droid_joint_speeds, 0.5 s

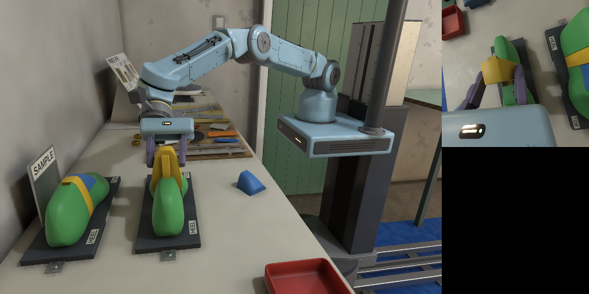R joints -30 69 10 42 -122 -53 -65, 666 534 940, 6 76 -64, 100 -8 0, 48. Torso joints 517. Camera 622 1050 1162, -15 -92 -36, -99 16 1

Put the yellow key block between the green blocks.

[0.00, 0.08, 0.01, 0.01, 0.03, 0.07, -0.11, 0.46, 0.000]
